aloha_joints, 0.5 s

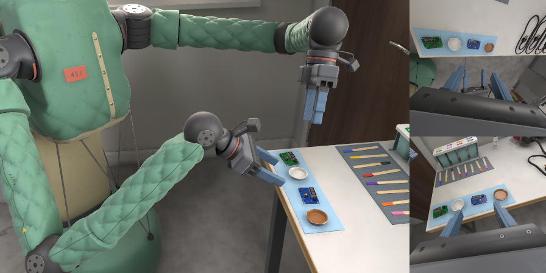R joints 44 15 -39 113 -143 77 13, 796 99 88, 58 59 -56, 71 -70 0, 70. L joints 81 48 -62 102 93 -88 -81, 816 199 202, 18 -38 -91, 68 -62 40, 60. Torso joints 502. Camera 1173 -534 658, -58 60 -55, 72 69 0
[1.416, 0.832, -1.077, 1.783, 1.619, -1.533, -1.414, 0.55, 0.774, 0.253, -0.680, 1.978, -2.501, 1.342, 0.219, 0.63, 0.502]

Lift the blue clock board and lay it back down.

[1.417, 0.831, -1.077, 1.782, 1.619, -1.533, -1.415, 0.55, 0.777, 0.270, -0.661, 2.022, -2.478, 1.402, 0.231, 0.63, 0.501]
